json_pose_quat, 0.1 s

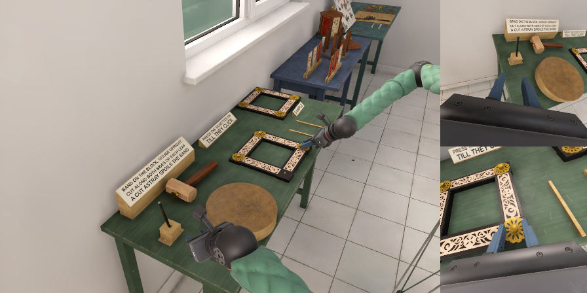R 692 -276 815, 74 -5 -67, -7 -100 0, 34. L 728 528 994, 71 -34 -61, -43 -90 0, 34. Base. Camera 375 1005 1688, 42 -71 -57, -86 -50 -1
{"right": {"position": [0.692, -0.276, 0.815], "rotation": [0.015, 0.914, -0.030, 0.404], "gripper": 0.034}, "left": {"position": [0.728, 0.528, 0.994], "rotation": [0.098, 0.877, -0.196, 0.428], "gripper": 0.034}, "base": [0.000, 0.000, 0.000]}

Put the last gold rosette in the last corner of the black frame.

{"right": {"position": [0.692, -0.278, 0.826]}, "left": {"position": [0.727, 0.525, 0.975], "rotation": [0.092, 0.879, -0.188, 0.427]}}
